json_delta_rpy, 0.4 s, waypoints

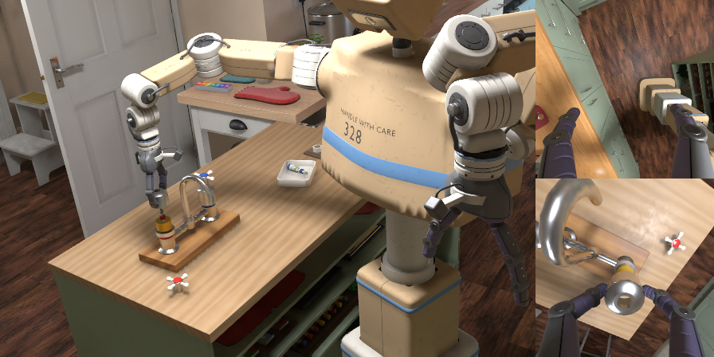R 352 -572 197, 0 0 -100, 73 68 0, 46, tips 0 -32 146, 0 31 146. L 366 455 483, 2 0 -100, 0 -100 0, 126, tips 0 75 146, 0 -74 147. Base. Camera 971 906 1015, -49 -74 -45, -80 59 -10

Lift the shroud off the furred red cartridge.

{"right": {"position": {"x": -24.1, "y": 115.5, "z": -87.8}, "rotation": {"roll": -0.4, "pitch": -0.1, "yaw": 7.0}, "grip": 0.25, "thumb": {"thumb_x": 0.0, "thumb_y": 13.6, "thumb_z": -3.1}, "index": {"index_x": 0.0, "index_y": -19.3, "index_z": -4.9}}, "left": {"position": {"x": 0.0, "y": 0.5, "z": -0.1}}}
